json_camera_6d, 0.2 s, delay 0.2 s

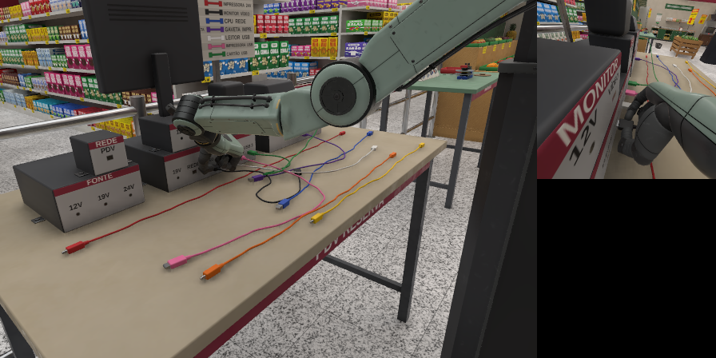R -150 -26 989, -29 69 67, 74 -29 61, 5, tips 20 39 128, 25 73 132, 8 54 76, -14 52 67. Base. Camera 365, -3 -93 -37
{"arm": {"position": [-0.150, -0.026, 0.989], "rotation": [-0.612, -0.669, 0.422, 0.736, -0.286, 0.614], "gripper": 0.005, "thumb": [0.020, 0.039, 0.128], "index": [0.025, 0.073, 0.132], "middle": [0.008, 0.054, 0.076], "ring": [-0.014, 0.052, 0.067]}, "base": [0.000, 0.000, 0.000]}

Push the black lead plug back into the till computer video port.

{"arm": {"position": [-0.156, -0.027, 0.994], "rotation": [-0.613, -0.668, 0.423, 0.735, -0.286, 0.615], "gripper": 0.000, "thumb": [0.027, 0.060, 0.117], "index": [0.028, 0.050, 0.119], "middle": [0.008, 0.054, 0.076], "ring": [-0.014, 0.052, 0.066]}, "base": [0.000, 0.000, 0.000]}
